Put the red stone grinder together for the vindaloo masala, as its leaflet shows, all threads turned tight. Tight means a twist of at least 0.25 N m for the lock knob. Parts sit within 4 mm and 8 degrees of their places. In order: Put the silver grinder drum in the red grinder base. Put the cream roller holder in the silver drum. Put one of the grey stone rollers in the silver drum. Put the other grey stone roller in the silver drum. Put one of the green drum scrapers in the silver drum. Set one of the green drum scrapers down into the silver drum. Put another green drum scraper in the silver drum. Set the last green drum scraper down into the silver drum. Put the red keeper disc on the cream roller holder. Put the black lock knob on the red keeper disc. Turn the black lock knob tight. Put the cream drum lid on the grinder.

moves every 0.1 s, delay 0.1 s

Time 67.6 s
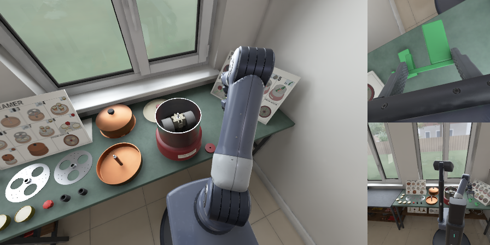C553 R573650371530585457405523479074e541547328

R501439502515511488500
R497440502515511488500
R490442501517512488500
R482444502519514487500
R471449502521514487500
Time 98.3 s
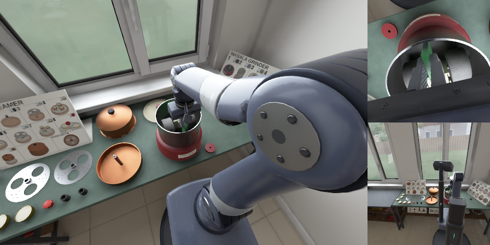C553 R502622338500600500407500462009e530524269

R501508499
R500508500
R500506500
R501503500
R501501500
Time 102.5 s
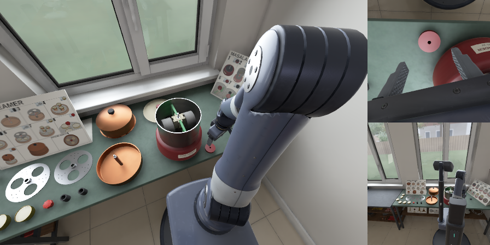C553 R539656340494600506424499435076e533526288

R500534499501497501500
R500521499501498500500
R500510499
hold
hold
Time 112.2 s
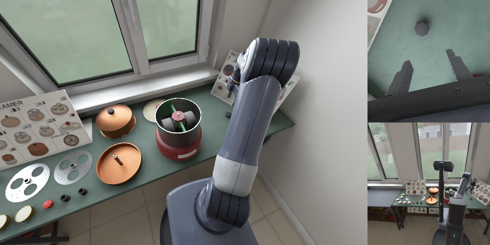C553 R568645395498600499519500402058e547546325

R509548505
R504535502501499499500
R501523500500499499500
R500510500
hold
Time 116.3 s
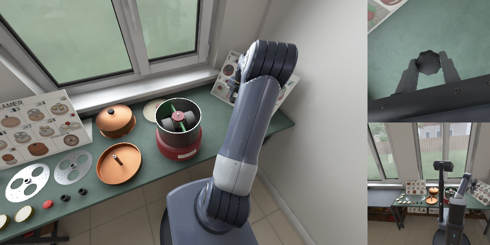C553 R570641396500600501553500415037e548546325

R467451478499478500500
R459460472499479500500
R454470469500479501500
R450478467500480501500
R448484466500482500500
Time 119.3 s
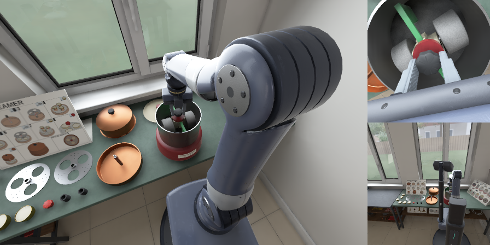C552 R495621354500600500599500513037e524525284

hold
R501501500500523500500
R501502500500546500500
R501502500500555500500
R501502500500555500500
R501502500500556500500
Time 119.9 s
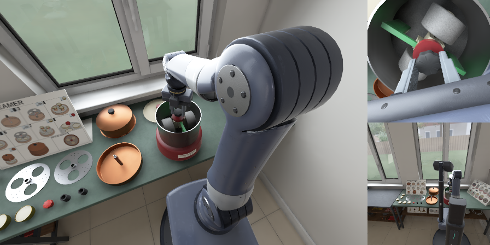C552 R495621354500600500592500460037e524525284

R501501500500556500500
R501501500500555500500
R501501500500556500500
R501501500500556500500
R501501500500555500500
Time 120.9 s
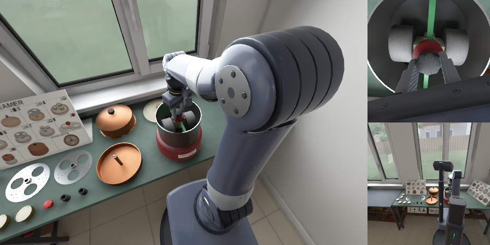C552 R495621354500600501421501439037e524525284

R501502500500555501500
R501502500500556501500
R501501500500556501500
R501501500500556501500
R500501500500556501500
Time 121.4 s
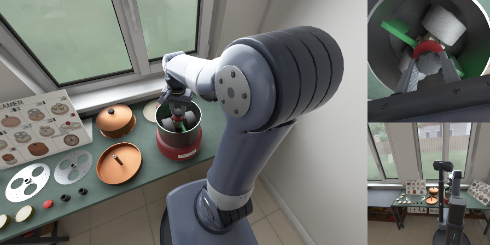C553 R495621354501600501407501537037e524525284

R500501500500555501500
R500502500500555501500
R500502500500555501500
R500502500501556501500
R501502500501556501500
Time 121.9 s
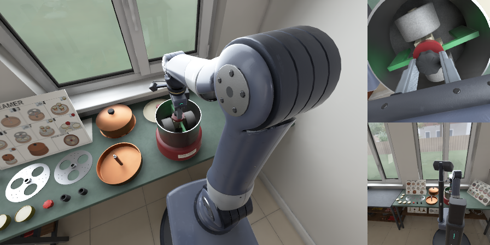C552 R495621354501600500484500599037e524525284

R501502500501556501500
R501502500500556500500
R501502500500552500511
R501502500500533500500
R500501500500512500500
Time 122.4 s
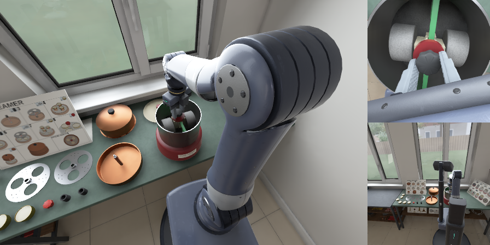C552 R495621354500600500576500565039e524525284

hold
R501499500500496500500
R501500500500477500500
R500500500500457500500
R500500500500447500500
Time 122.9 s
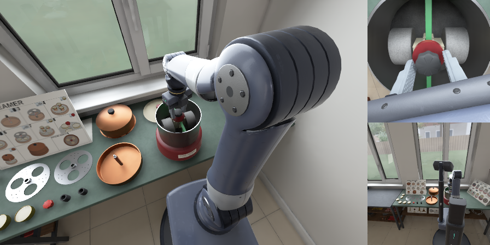C553 R495622354500600500573500568048e524525284

R501499500500445500500
R501499500500445500500
R501500499501445500500
R501500499500445500500
R500500500500445500500
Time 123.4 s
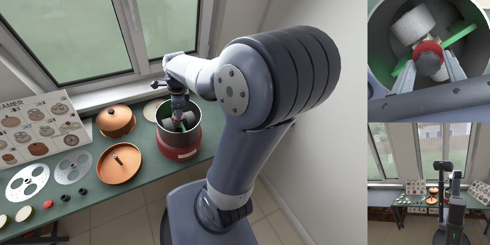C553 R495622354501600501480500598048e524525284

R500500500500445500500
R501500499500446500500
R501499500500445500500
R501499500500445500500
R500500500500445500500
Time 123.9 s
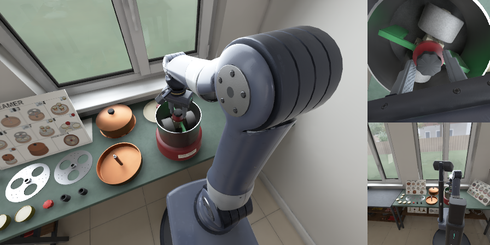C553 R495622354500600501405500533048e524525284

R500500500500445500500
R501500500500445500500
R501500499500446500500
R501500499500446500500
R500499500500446500500
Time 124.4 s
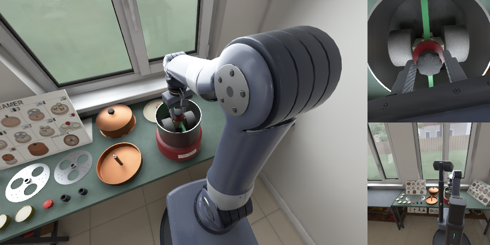C553 R495622354500600500424500435048e524525284

R500499500501445500500
R501500500501444500500
R501500500500445500500
R501500500500446499500
R500500500500445500500
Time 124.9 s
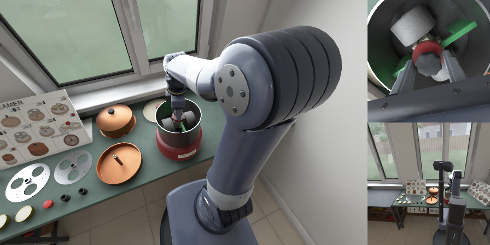C553 R495622354500600500517500401048e524526284

R500499499500445500500
R501499500501446500500
R501500500501445500500
R501500500500446500500
R501500499500449500500
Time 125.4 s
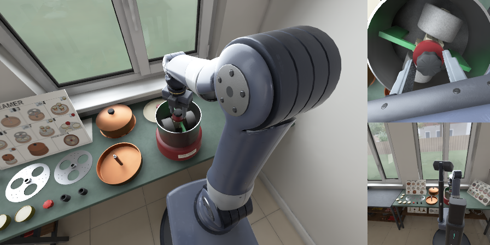C553 R495622354500600500593500464048e524525284

R501499499500468500500
R500499500
hold
R501500500500500500476
hold
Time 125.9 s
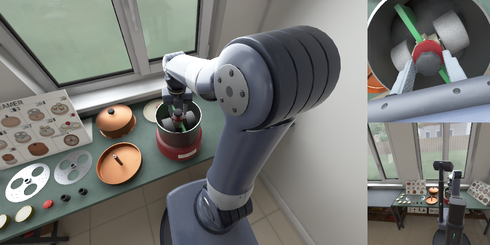C553 R495622354501600500599499513048e524526284

hold
hold
hold
hold
R501500500500523500500
R501500500500546500500
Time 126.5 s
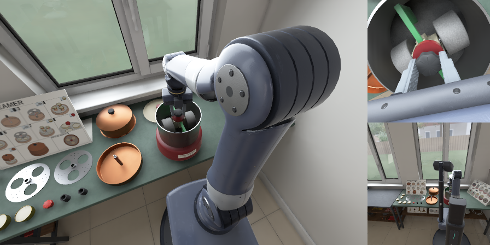C553 R495622354501600500600499508036e524525284

R501500500500554500500
R500500500500554500500
R500500500500555500500
R500500500500555500500
R500500500500556501500
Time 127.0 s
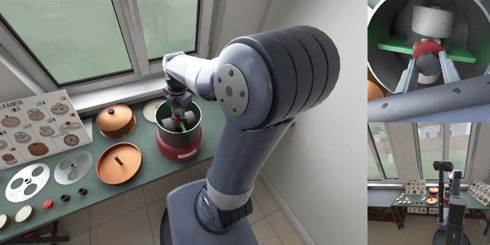C553 R495622354501600500559499419036e524526284

R500500500500554501500
R500500500500554500500
R500500500500555500500
R500500500500556500500
R500500501500554500500
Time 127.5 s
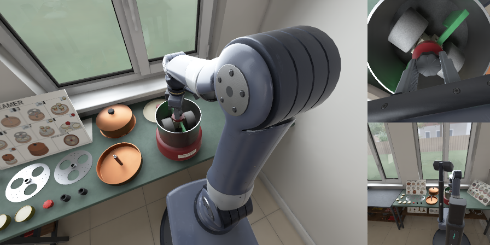C553 R495622354500600500470500404036e524525284

R500500501500554500500
R500500501501555500500
R500500501501555500500
R500500501500554500500
R500500501500555500500
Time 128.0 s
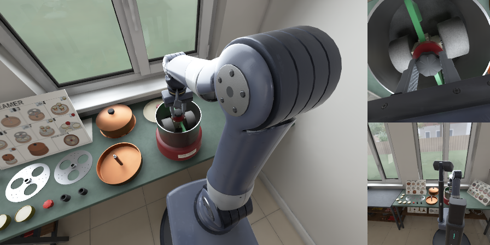C552 R495622354500600500401500486036e524525284

R501500501501555500500
R501500501500555500500
R501500501500555500500
R501500501501555500500
R501500501500555500500
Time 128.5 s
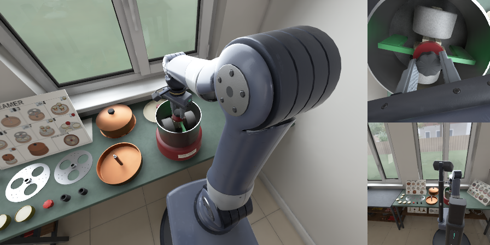C552 R495622354500600500430500571036e524525284

R501500501500555500500
R501500501500555500500
R501500500500555500500
R501500500500555500500
R501500500500555500500
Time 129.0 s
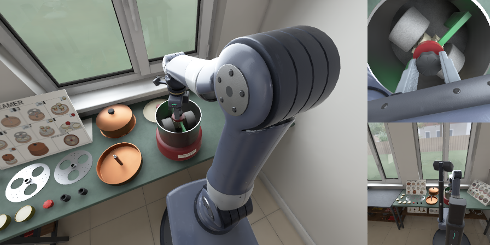C553 R495622354500600500526500597036e524526284

R501500500500551500512
R501500500500532500500
R501500500500511500500
hold
R501500500500496500500
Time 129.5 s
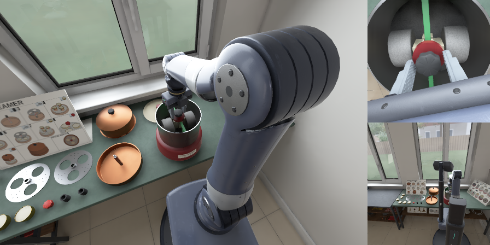C553 R495622354501600500582499557048e524526284

R501500499500477500500
R501499499500456500500
R500499500500446500500
R500499500500445500500
R500500500500446500500
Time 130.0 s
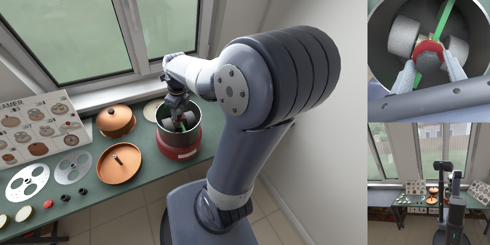C553 R495622354501600500540500592048e524526284

R501500500500445500500
R501500500500445500500
R501500499500445500500
R500499499500445500500
R500499500500445500500
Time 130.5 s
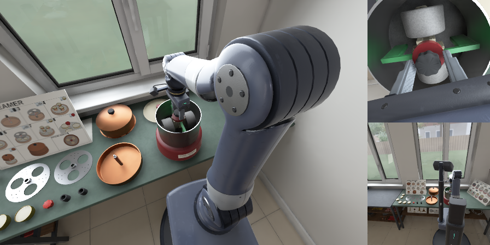C553 R495622354501600500434500575048e524525284

R501500500500445500500
R501500500500445500500
R501499500500446500500
R500499500500446500500
R500500500500445500500
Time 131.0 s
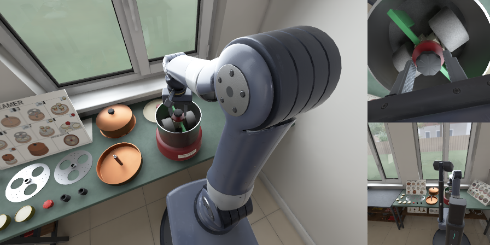C553 R495622354500600500400500491048e524525284

R501500499500445500500
R501500499500445500500
R501500500500445500500
R500500500500446500500
R500499500500446500500
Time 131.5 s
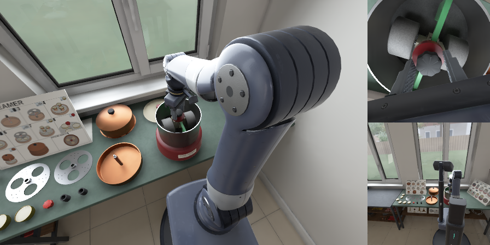C553 R495622354500600500457500410048e524526284

R501499500501445500500
R501500500501445500500
R501500499500445500500
R500500499500445500500
R501500500500445500500
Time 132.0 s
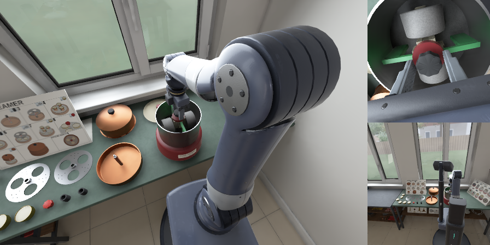C553 R495622354500600500555500417048e524526284

R501499500500446500500
R501499500501446500500
R500500500501449500500
R500500500500468500500
R501500500500489500500
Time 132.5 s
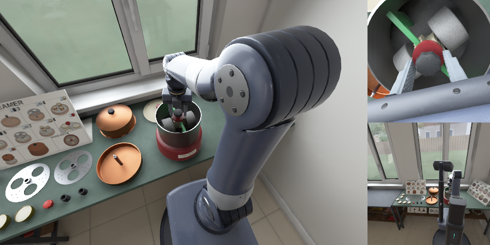C553 R495622354500600500600500503048e524526284

hold
R501499499500500500476
hold
hold
R501500500
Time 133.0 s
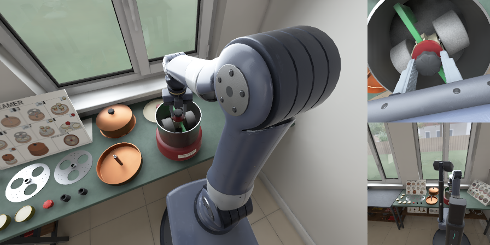C553 R495622354501600500599499513038e524525284

hold
hold
R501500500500524500500
R501500500500547500500
R501500500500554500500
R501500500500554500500
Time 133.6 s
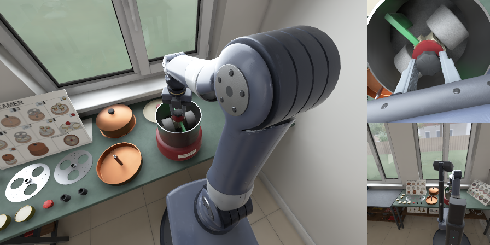C553 R495622354500600500598500478037e524526284

R501500500500554500500
R501500500500555500500
R501500500500555500500
R500500500500555500500
R500500500500555500500
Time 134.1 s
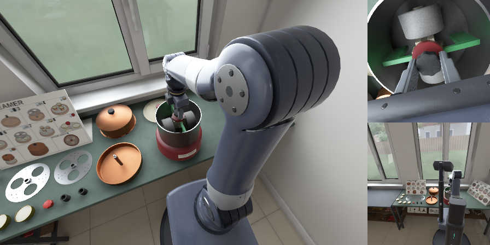C553 R495622354500600500532500405037e524526284

R500500500500555501500
R501500500500555501500
R501500500500555500500
R501500500500554500500
R501500500500554500500
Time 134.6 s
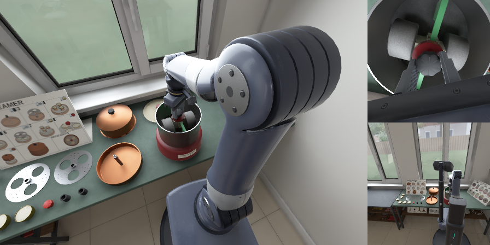C553 R495622354500600500435500424037e524525284

R501500500500555500500
R501500500500555500500
R501500500500555500500
R501500500500556500500
R501500500500555500500
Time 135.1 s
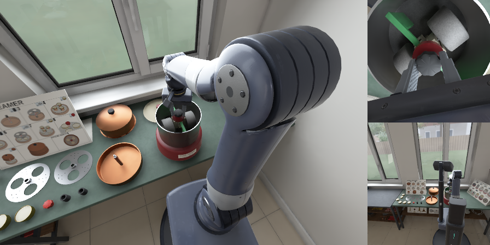C553 R495622354500600500402500517037e524525284

R501500500500555500500
R501500500500554501500
R501500500500554501500
R501500500500556500500
R501500500500555500500
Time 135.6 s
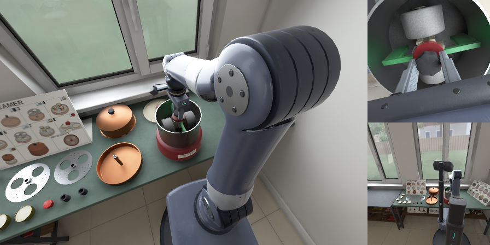C553 R495622354500600500464500593037e524525284

R501500500500555500500
R501500500500554500500
R501500500500555500500
R501500500500551500511
R501500500500532500500
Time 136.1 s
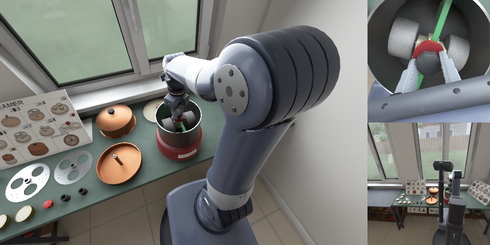C553 R495622354501600500562500578037e524526284

R501500500500511500500
hold
R500500500500496500500
R500499500500477500500
R500499500500456500500
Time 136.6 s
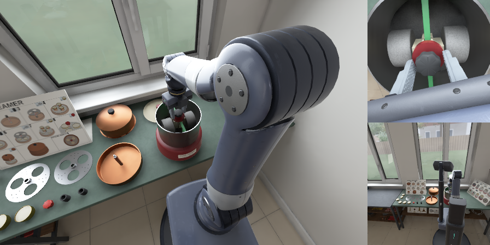C553 R495622354501600500581499559048e524526284

R501500500500447500500
R501500500500445500500
R501500499500445500500
R500499499500445500500
R500499500500445500500
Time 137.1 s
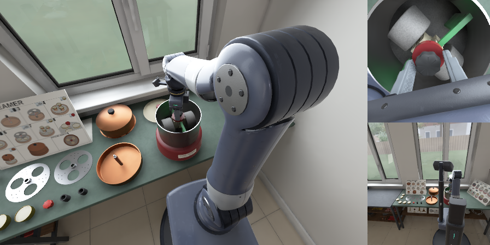C553 R495622354501600500500500600048e524526284

R501500500500445500500
R501500500500445500500
R501500500500445500500
R500499500500445500500
R500499499500445500500
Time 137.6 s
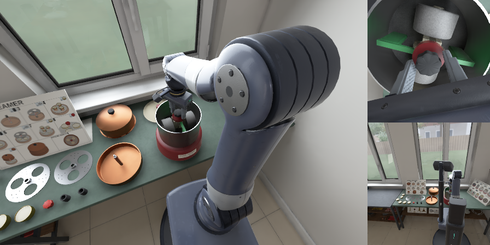C553 R495622354501600501414500551048e524526284

R500500500500445500500
R501500500500445500500
R501500500500445500500
R501499499500445500500
R501500499500445500500
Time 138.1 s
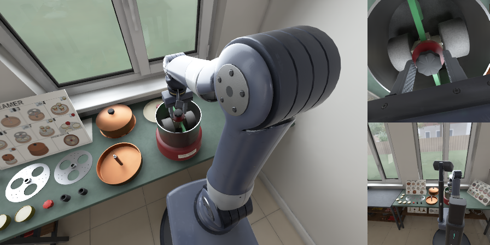C553 R495622354500600500418500443048e524525284

R501500500500446500500
R500500500500446500500
R500499500500446500500
R501499500501445500500
R501500500501445500500
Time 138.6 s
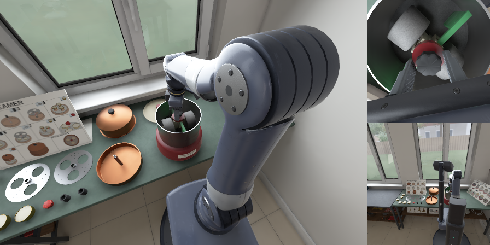C553 R495622354500600500496500400048e524526284

R501500499500446499500
R500500500500446499500
R500499500500446500500
R501499500500445500500
R501500500500445500500
